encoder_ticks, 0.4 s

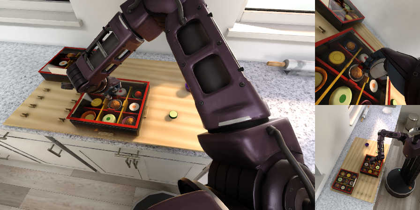R joints 118 14 -134 104 77 -70 128, 526 -78 1010, -1 0 -100, 78 -63 -1, 8, tips 13 32 103, 19 53 104, 3 53 104, -8 34 56, -18 33 50. Torso joints 705. Base. Camera 116 -41 1420, 53 -32 -79, -52 -85 0
3393,2208,525,3233,2924,1251,3506,8,13,32,103,19,53,104,3,53,104,-8,34,56,-18,33,50,705,0,0,2048

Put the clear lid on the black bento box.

3388,2208,523,3234,2917,1252,3513,0,14,43,99,19,48,103,4,48,102,-8,34,56,-17,33,51,705,0,0,2048
